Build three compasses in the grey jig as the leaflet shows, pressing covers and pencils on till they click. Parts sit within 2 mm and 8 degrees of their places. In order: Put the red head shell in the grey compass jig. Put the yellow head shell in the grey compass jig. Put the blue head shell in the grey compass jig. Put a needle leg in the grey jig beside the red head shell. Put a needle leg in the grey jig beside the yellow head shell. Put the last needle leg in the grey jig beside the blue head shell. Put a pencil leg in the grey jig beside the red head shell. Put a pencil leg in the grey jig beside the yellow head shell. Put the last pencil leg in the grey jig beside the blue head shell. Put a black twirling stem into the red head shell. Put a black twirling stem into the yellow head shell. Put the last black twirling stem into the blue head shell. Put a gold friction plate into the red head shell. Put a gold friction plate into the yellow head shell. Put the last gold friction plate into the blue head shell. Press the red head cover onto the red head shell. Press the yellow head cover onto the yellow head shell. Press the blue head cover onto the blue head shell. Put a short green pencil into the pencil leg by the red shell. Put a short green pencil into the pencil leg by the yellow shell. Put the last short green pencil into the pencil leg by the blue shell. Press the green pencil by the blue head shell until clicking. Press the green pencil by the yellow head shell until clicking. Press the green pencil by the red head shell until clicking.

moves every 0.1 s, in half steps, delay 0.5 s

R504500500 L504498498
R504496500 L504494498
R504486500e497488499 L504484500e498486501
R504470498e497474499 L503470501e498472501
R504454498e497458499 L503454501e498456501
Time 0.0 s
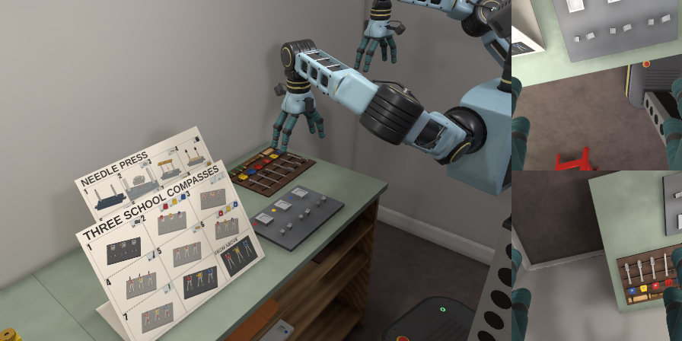C531 R590600578500600500419500441112t519434631i519566631m481566631r481434631e663567569 L523624497500600500581500559112t519566631i519434631m481434631r481566631e562581432

R504440498e494450497 L504440498e499446503
R504430500e490448494 L504430498e500440504
R504432500e491448496 L504432498e499440503
R504438500e495446498 L504438500e499442503
R504442500e497446499 L503442501e498442501
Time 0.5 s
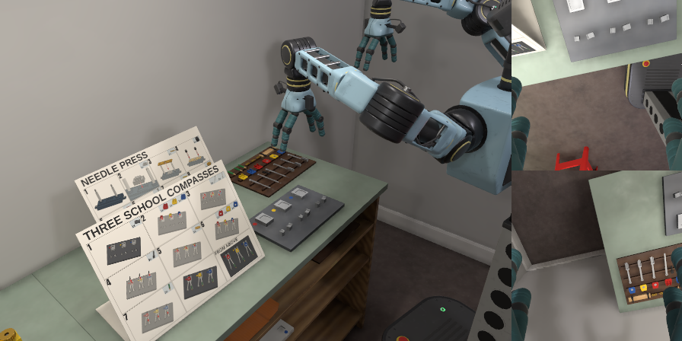C531 R590598579500600500419500441112t519434631i519566631m481566631r481434631e663565569 L523622497500600500581500559112t519566631i519434631m481434631r481566631e562580432

R504444498e497444499 L503442501e498444501
R504444498e497444499 L502442499e498444501
R504442498e497444499 L504440498e498442501
R504442500e497444499 L504442498e498442501
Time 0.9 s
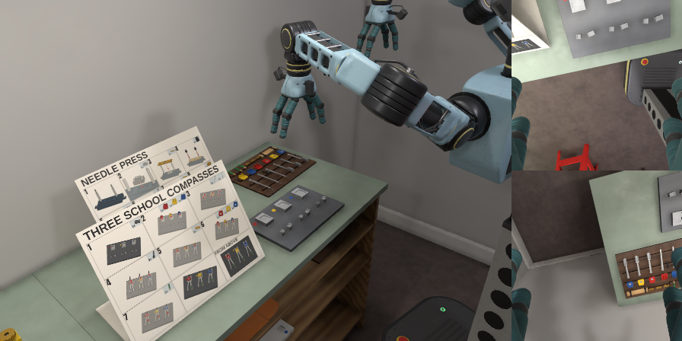C531 R590588578500600500419500441112t519434631i519566631m481566631r481434631e662557568 L523612496500600500581500559112t519566631i519434631m481434631r481566631e562571432

R504442500e497444499 L504440500e498442501
R504442500e497444499 L504440500e499442503
R504444500e498444501 L504444500e498444501
R504454500e502444504 L504454500e497446499
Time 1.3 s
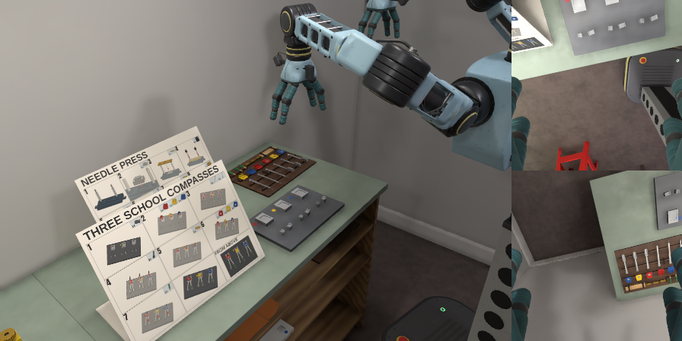C531 R590579578500600500419500441112t519434631i519566631m481566631r481434631e662548568 L523603497500600500581500559112t519566631i519434631m481434631r481566631e562561432

R504470500e502460504 L504470498e497464499
hold
hold
hold
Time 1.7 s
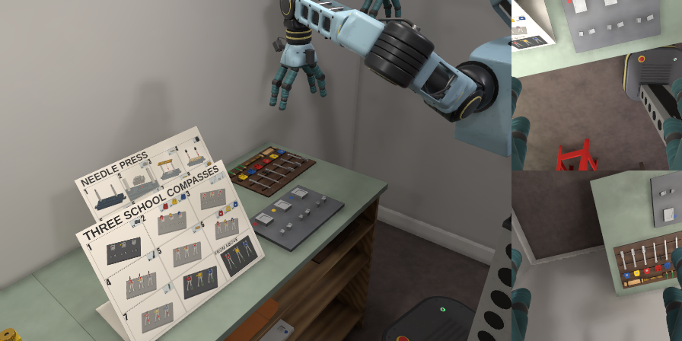C531 R590569578500600500419500441112t519434631i519566631m481566631r481434631e662538568 L523594497500600500581500559112t519566631i519434631m481434631r481566631e562552432

hold
B501501502
B502502509
B504504518
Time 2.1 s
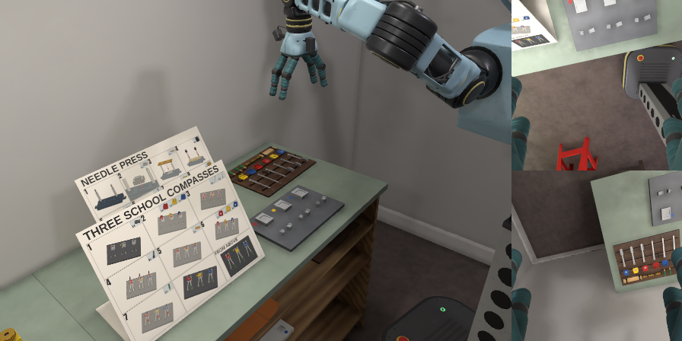C531 R590564579500600500419500441112t519434631i519566631m481566631r481434631e663531569 L523588497500600500581500559112t519566631i519434631m481434631r481566631e562545432

B506506527
B508509536
B509511544
B510513552
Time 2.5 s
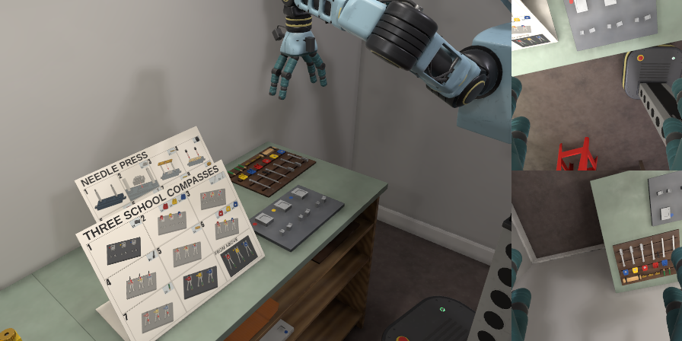C531 R589564578500600500419500441112t519434631i519566631m481566631r481434631e663531569 L523588496500600500581500559112t519566631i519434631m481434631r481566631e562545432

L504498499 B512514559
R506498498 B514516565
B515518570
B515519575
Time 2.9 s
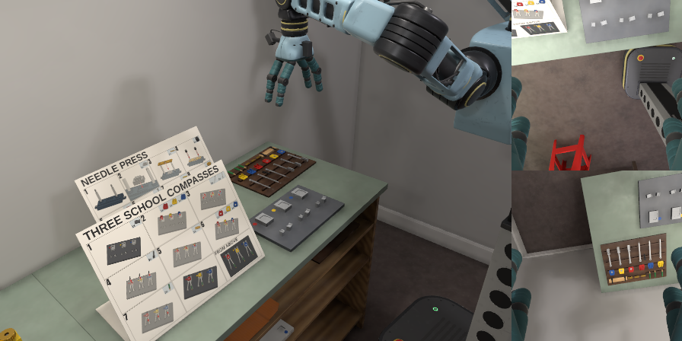C531 R578564572500600500425500434112t519434631i519566631m481566631r481434631e653531569 L519588484500600500575500566112t519566631i519434631m481434631r481566631e563545425

B516520579
B517520581
B517521583
B517521584
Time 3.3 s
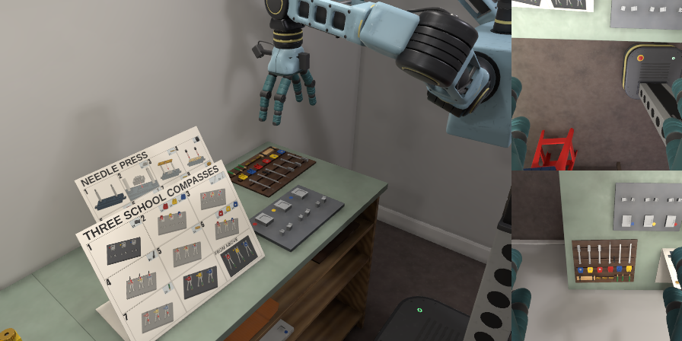C531 R557564555500600500438500422112t519434631i519566631m481566631r481434631e633531566 L514588458500600500562500578112t519566631i519434631m481434631r481566631e568545409

B517521584
B516521582
B516520579
B516519576
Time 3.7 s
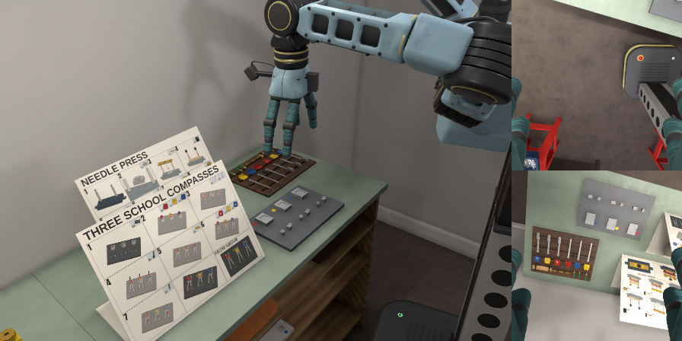C531 R534564528500600500458500409112t519434631i519566631m481566631r481434631e606531557 L515588424500600500542500591112t519566631i519434631m481434631r481566631e579545389

B515518572
B513517567
B512515561
B511513554
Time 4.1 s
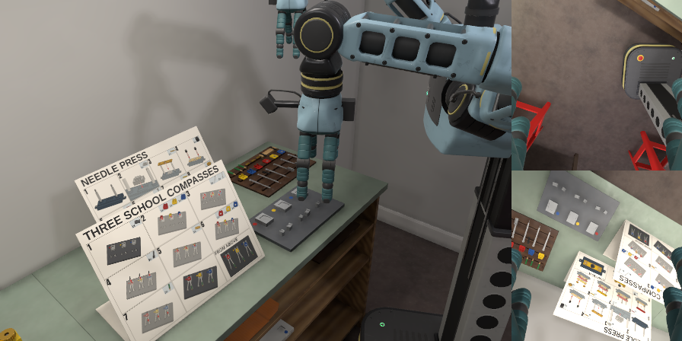C531 R518564495500600500481500402112t519434631i519566631m481566631r481434631e580531540 L525588389500600500519500598112t519566631i519434631m481434631r481566631e596545371

B510511546
B508509538
B507507529
B505505520
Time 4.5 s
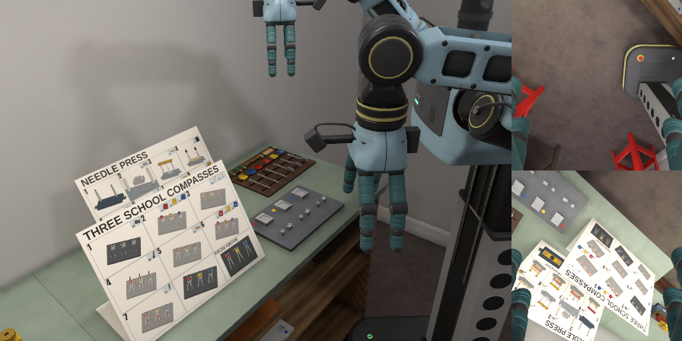C531 R510564464500600500502500400112t519434631i519566631m481566631r481434631e562531521 L539588362500600500498500600112t519566631i519434631m481434631r481566631e613545359

B502503512
hold
hold
hold
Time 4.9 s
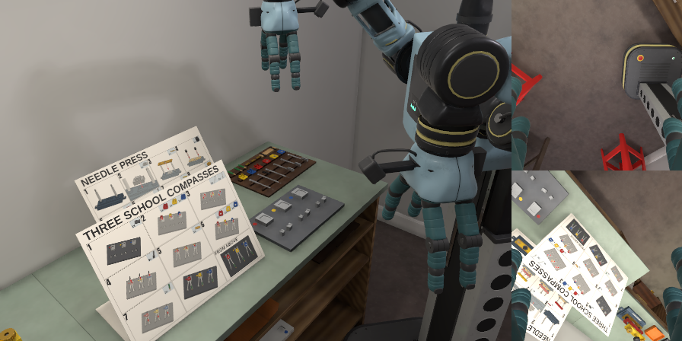C531 R509564445500600500515500401112t519434631i519566631m481566631r481434631e552531507 L551588348500600500485500599112t519566631i519434631m481434631r481566631e626545354

hold
hold
hold
hold
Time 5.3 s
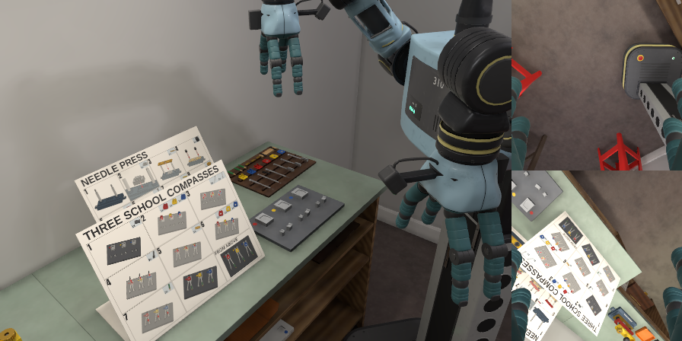C531 R510564440500600500518500402112t519434631i519566631m481566631r481434631e550531502 L555588344500600500482500598112t519566631i519434631m481434631r481566631e630545352

hold
hold
E495501
E476502
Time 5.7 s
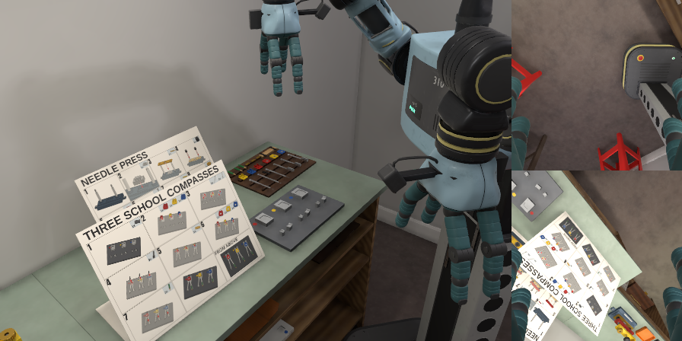C531 R510564441500600500518500402112t519434631i519566631m481566631r481434631e550531502 L554588345500600500482500598112t519566631i519434631m481434631r481566631e630545352

E447505
E414508
E384511
E361513
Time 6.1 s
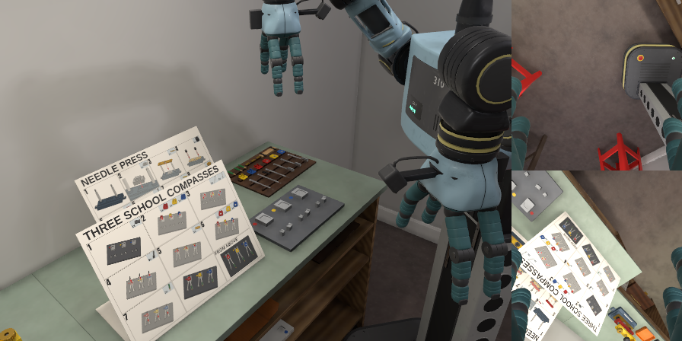C531 R510564441500600500518500402112t519434631i519566631m481566631r481434631e550531502 L555588345500600500482500598112t519566631i519434631m481434631r481566631e630545352

E347514
E344515
E352514
E371512
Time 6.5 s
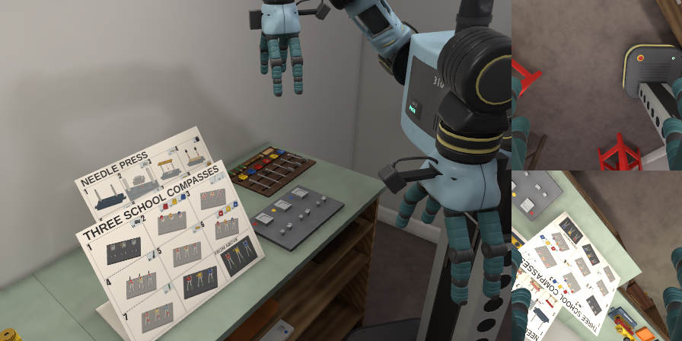C531 R510564441500600500518500402112t519434631i519566631m481566631r481434631e550531502 L554588345500600500482500598112t519566631i519434631m481434631r481566631e630545352

E399509
E434506
hold
hold
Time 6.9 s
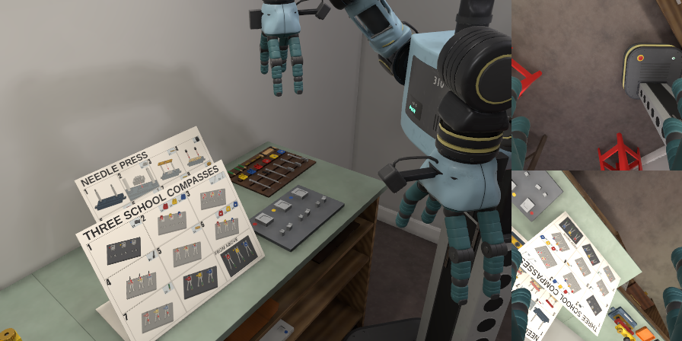C531 R510564441500600500518500402112t519434631i519566631m481566631r481434631e550531502 L554588345500600500482500598112t519566631i519434631m481434631r481566631e630545352

hold
hold
hold
hold
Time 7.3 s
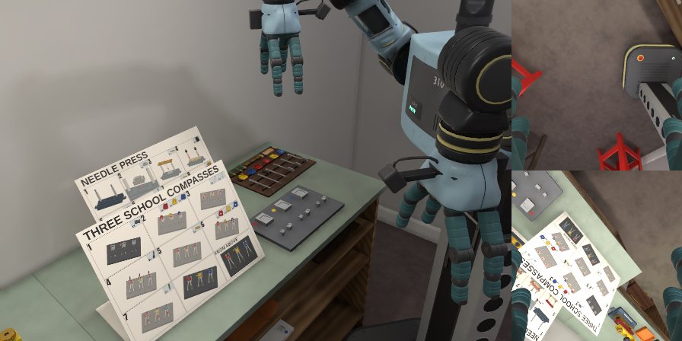C531 R510564441500600500518500402112t519434631i519566631m481566631r481434631e550531502 L554588345500600500482500598112t519566631i519434631m481434631r481566631e630545352

hold
R503502503
R504508502500502497500
R506522498501504494500e485514497
R509540495501506489500e474526500
R512556493501510486500e461536503
R517570489500512482500e451550506
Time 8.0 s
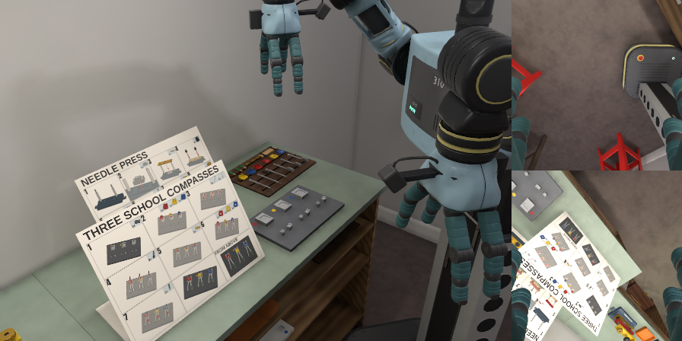C531 R510564441500600500518500402112t519434631i519566631m481566631r481434631e550531502 L554588345500600500482500598112t519566631i519434631m481434631r481566631e630545352

R523580487501516479500e444562510
R527586483498520476500e439576514
R530586483494526474500e433592519
R529582482490532475500e432608524
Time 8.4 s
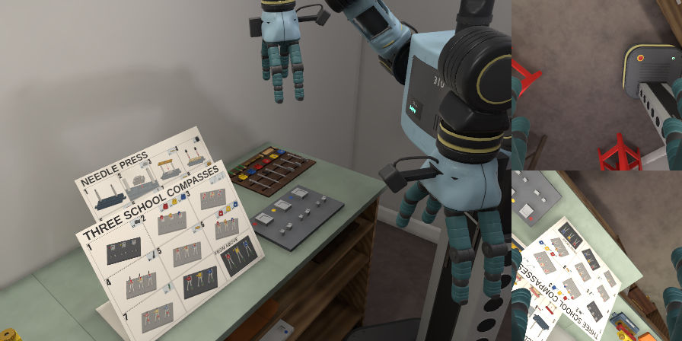C531 R510568440504600501516500401112t519434631i519566631m481566631r481434631e548532502 L555588345500600500482500598112t519566631i519434631m481434631r481566631e630545352

R524574485484540474500e433624532
R512562490480552475500e439638536
R493552498476566473500e450654543
R469544512473580470500e462664549
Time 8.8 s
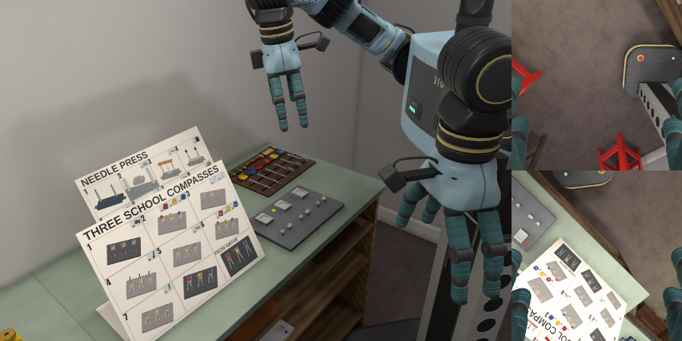C531 R514581437515599500507499400112t519434631i519566631m481566631r481434631e540541504 L554588345500600500482500598112t519566631i519434631m481434631r481566631e630545352

R441542532472596469500e480672558
R412546556472614463500e500678567
R384556589476630461500e521680573
R365574628481646454500e543676581
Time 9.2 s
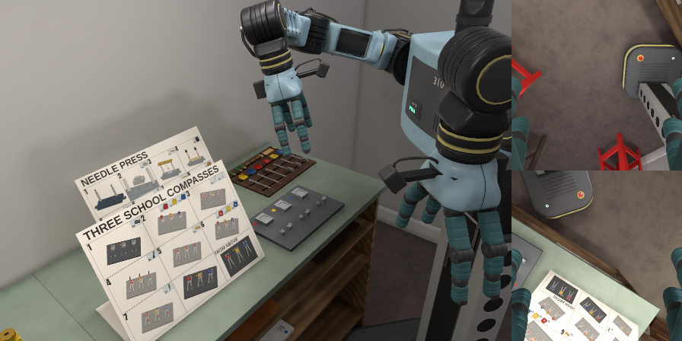C531 R518592434527595487483492402112t519434631i519566631m481566631r481434631e529559509 L554588345500600500482500598112t519566631i519434631m481434631r481566631e630545352

R354594673486658452500e565668586
R357616717492668449500e585656591
R372632761500672449500e601638593
R401642800505676449500e614620593
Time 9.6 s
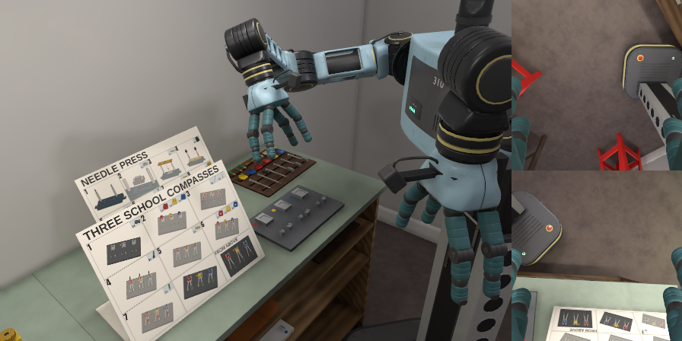C531 R508599437529586457434486426112t519434631i519566631m481566631r481434631e525586518 L554588345500600500482500598112t519566631i519434631m481434631r481566631e630546352

R440640828512674454500e623598591
R482630842517670460500e626578588
R523608845523662468500e625556584
R556582834527652476500
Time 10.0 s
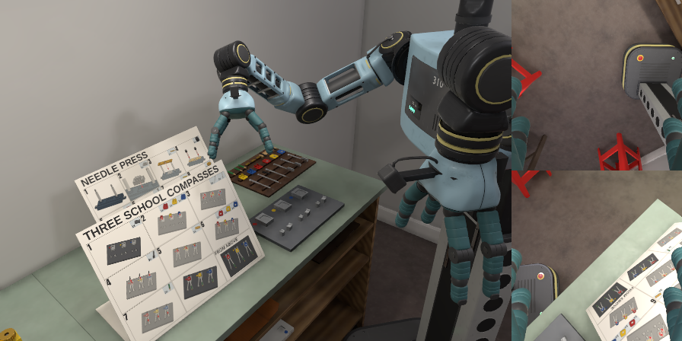C531 R484614464502577436400507504112t519434631i519566631m481566631r481434631e533613532 L554588345500600500482500598112t519566631i519434631m481434631r481566631e630546352

R581552811530640483500
R595524778534626491500e600508563
R599500739533610496500e588498554
R596482697531592500500e573492549
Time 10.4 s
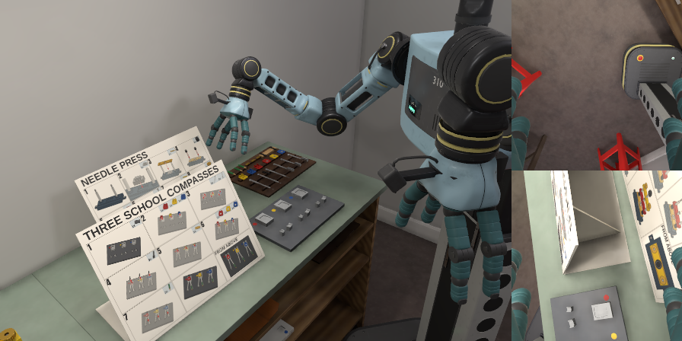C531 R473636516468583454450526583112t519434631i519566631m481566631r481434631e552631546 L554588345500600500482500598112t519566631i519434631m481434631r481566631e630546352

R584474656528572503500e560490539
R567474613523554502500e544490529
R547480573517536502500e529492520
R527488540
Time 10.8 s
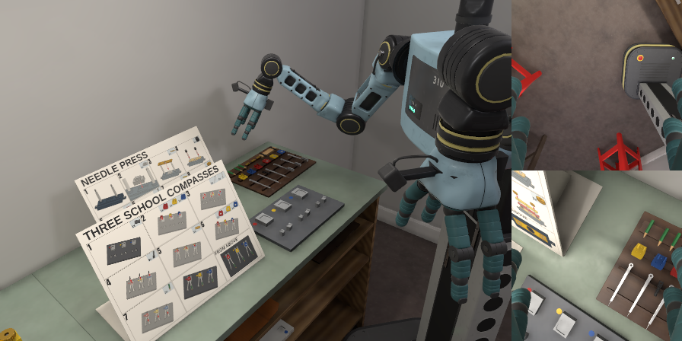C531 R485645566457590498525514596112t519434631i519566631m481566631r481434631e571636558 L554588345500600500482500598112t519566631i519434631m481434631r481566631e630546352

hold
hold
hold
hold
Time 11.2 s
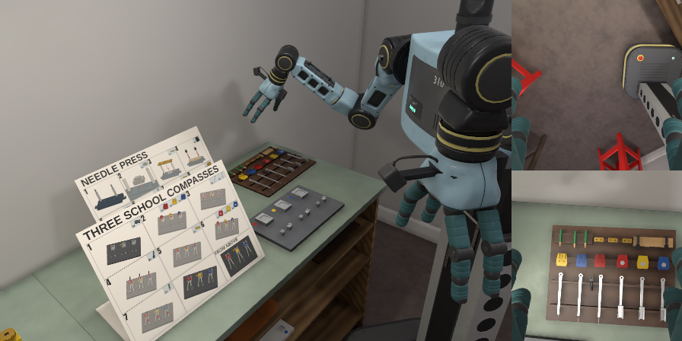C531 R498641592460588528561503579112t519434631i519566631m481566631r481434631e582635564 L555588345500600500482500598112t519566631i519434631m481434631r481566631e629546352

R502500499500500500500
hold
hold
hold
hold
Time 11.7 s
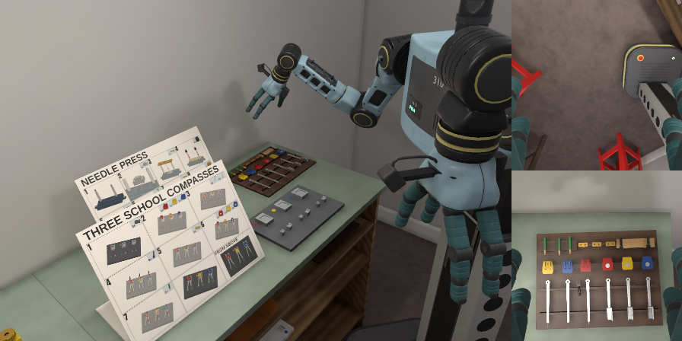C531 R501640595462587532565500576112t519434631i519566631m481566631r481434631e584635566 L554588345500600500482500598112t519566631i519434631m481434631r481566631e629546352

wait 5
R501502502t500502500i500498500m500498500r500502500
R500506503t500512500i500488500m500488500r500512500
R498514501t500512500
R496520501t500511500i500489500m500489500r500511500
R494528502t500511499i500489499m500490499r500510499
R494534502t500511497i500489499m500489499r500511499
R491544502t500511491i500489494m500489494r500511494
R490550503t500517483i500487487m500487487r500513487
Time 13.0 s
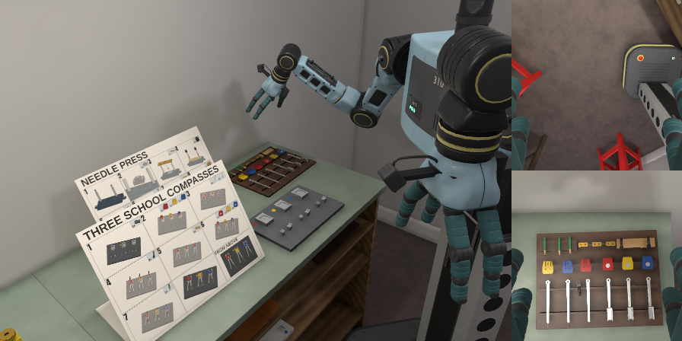C531 R500640595462587532565500576109t519438631i519563631m481563631r481437631e584635566 L554588345500600500482500598112t519566631i519434631m481434631r481566631e629546352

R487554503t500515484i500484483m500483483r500517483
R487558503t500512488i500486485m500486485r500514485
R487560503t500509493i500490489m500490489r500510489e508506491
R485562504t500508496i500491493m500492493r500508493
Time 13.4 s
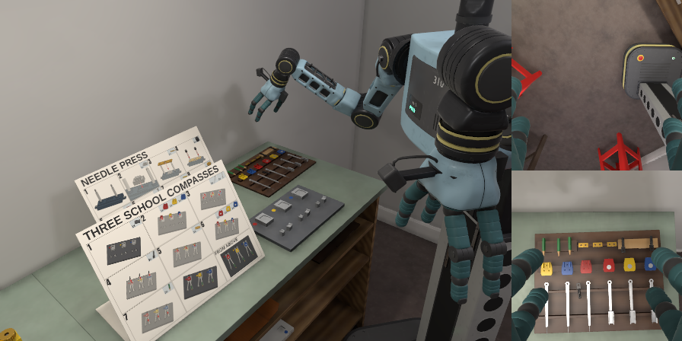C531 R499644596462587532565500576078t519454630i519548631m481549631r481451631e585636565 L554588345500600500482500598112t519566631i519434631m481434631r481566631e629546352

R485562504t500508498i500492496m500492496r500508496
R485562504i500492498m500492498r500508498
R487562503t500507497i500494496m500494496r500506496
R487562503501498502500t500501500i500497500m500497500r500503500
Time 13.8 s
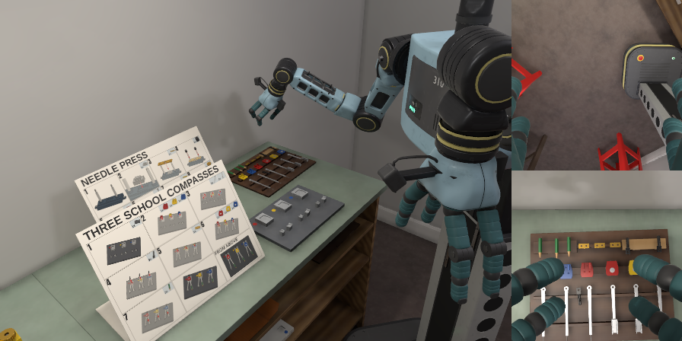C531 R497653596462587532565500576043t519472613i519531616m481531616r481469616e585637563 L554588345500600500482500598112t519566631i519434631m481434631r481566631e629546352

R487562503
R487560503
R487560503
R487560503e491502495
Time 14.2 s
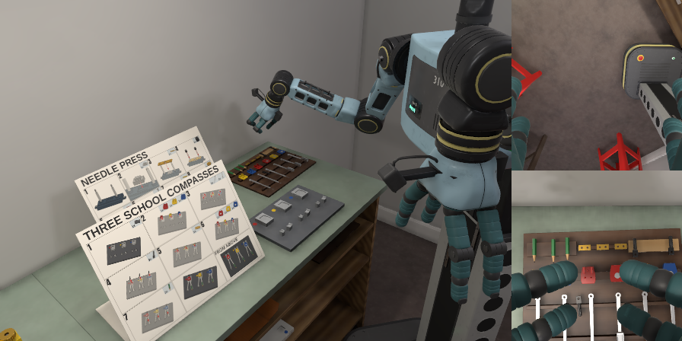C531 R494663597462587532565500576024t519481609i519521610m481522610r481479610e586638561 L554588345500600500482500598112t519566631i519434631m481434631r481566631e629546352

R487556503
R487552503
R490546503
R490542503
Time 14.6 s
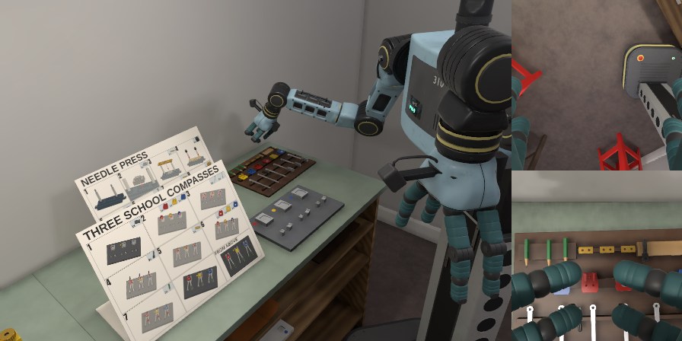C531 R492673597462587532565500576020t519482609i519519609m481519609r481481609e585639559 L554588345500600500482500598112t519566631i519434631m481434631r481566631e630546352

R491536502
R494532502
R496526501
R496520501
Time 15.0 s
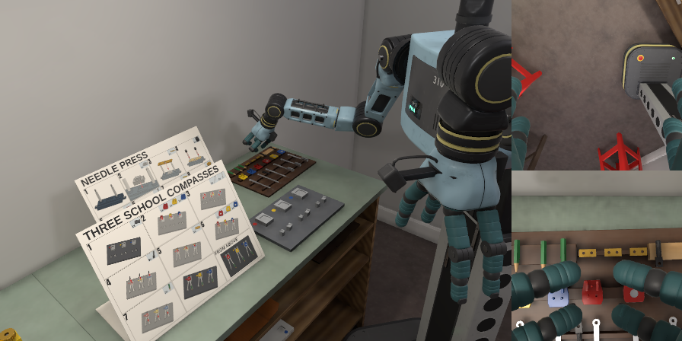C531 R489683598462587532565500576020t519482609i519518609m481519609r481481609e583639558 L554588345500600500482500598112t519566631i519434631m481434631r481566631e630546352

R498516501
R498510501500498500500
hold
hold
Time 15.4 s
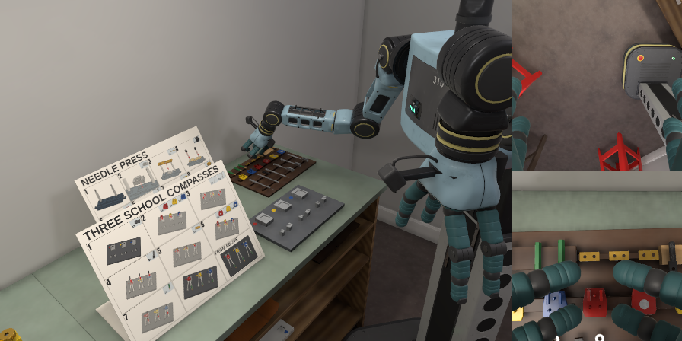C531 R487689598462587532564500576020t519482609i519518609m481519609r481481609e581640557 L554588345500600500482500598112t519566631i519434631m481434631r481566631e630546352

hold
hold
hold
hold
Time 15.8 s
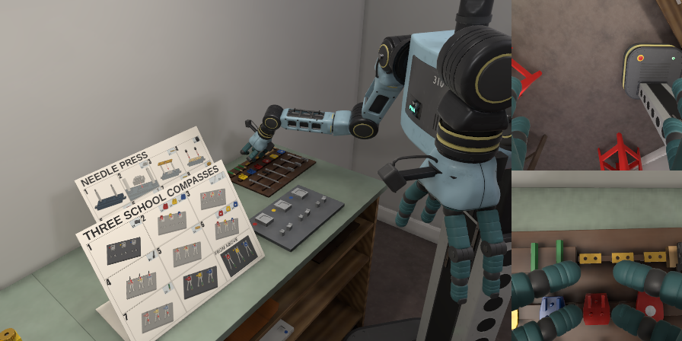C531 R487692598462586532564500577020t519482609i519518609m481519609r481481609e580640556 L554588345500600500482500598112t519566631i519434631m481434631r481566631e630546352

hold
R503498500
hold
hold
R503500500
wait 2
R501512502
R500522500
R500528500
R502526499
R502518499
R502512499
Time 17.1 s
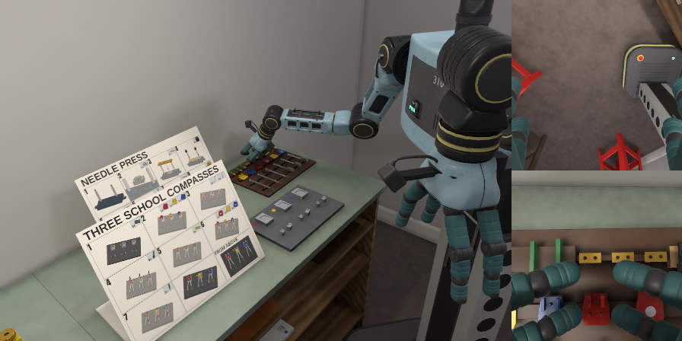C531 R487692598462587532564500577020t519482609i519518609m481519609r481481609e580640556 L554588345500600500482500598112t519566631i519434631m481434631r481566631e630546352

hold
hold
R501502502
Rt500505500i500495500m500495500r500505500
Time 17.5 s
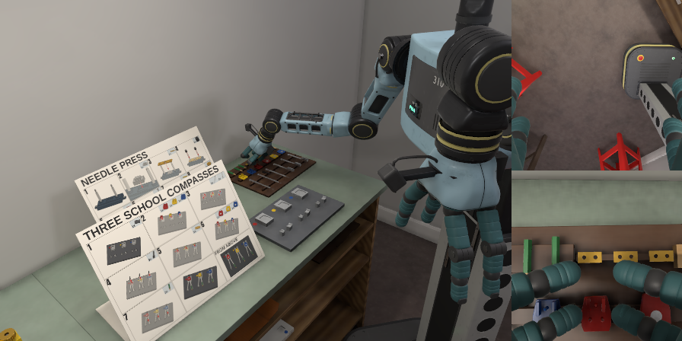C531 R487696598462587532564500577020t519482609i519518609m481519609r481481609e580640556 L554588345500600500482500598112t519566631i519434631m481434631r481566631e630546352

hold
Rt500505500i500495500m500495500r500505500
Rt500505500i500495500m500495500r500505500
Rt500505500i500495500m500495500r500505500
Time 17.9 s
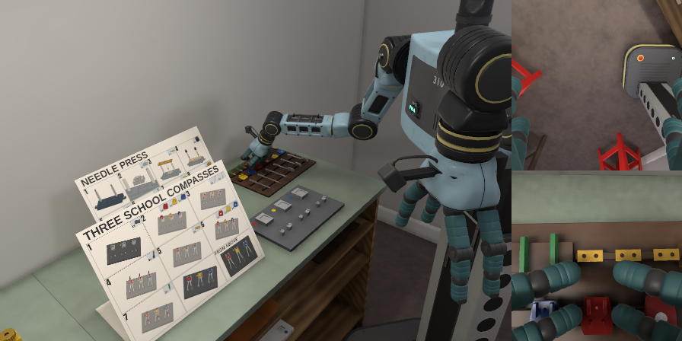C531 R487698598462587532564500577020t519482609i519518609m481519609r481481609e579640555 L554588345500600500482500598112t519566631i519434631m481434631r481566631e630546352

Rt500505500i500495500m500495500r500505500
Rt500505500i500495500m500500499r500500499
Rt500505500i500495500m500500499
Rt500500499i500499499m500498498r500502498
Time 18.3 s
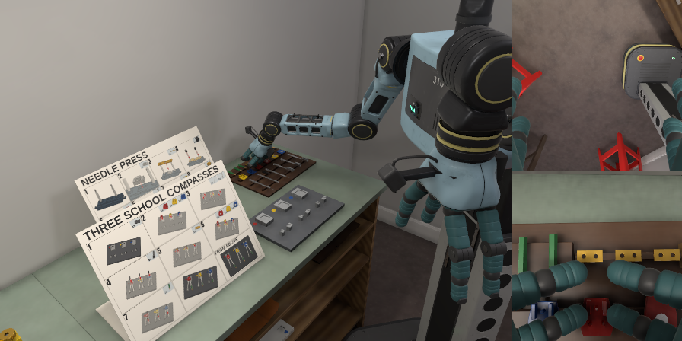C531 R487698598462587532564500577011t519487609i519514609m481514609r481486609e579640555 L554588345500600500482500598112t519566631i519434631m481434631r481566631e630546352

R500494500t500501498i500497497m500494497r500506497
R502486499i500497497m500495498r500505498
R503476497t500502499m500494498r500506498
R503472495i500498499m500495498r500505498
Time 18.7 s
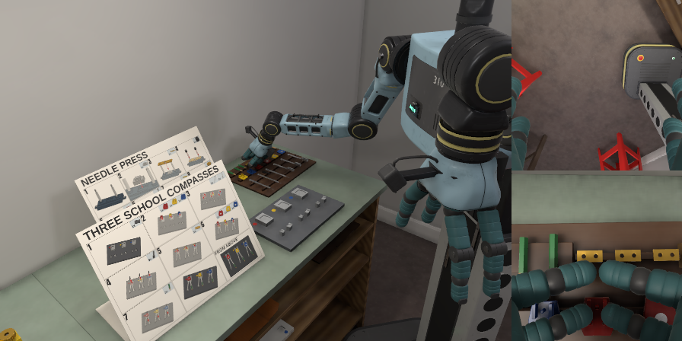C531 R487698598462587532564500577000t519493609i519509609m481511610r481489610e579640555 L555588345500600500482500598112t519566631i519434631m481434631r481566631e630546352

R504472489t500501500
R503474482e511502504
R505482483e510500502
hold
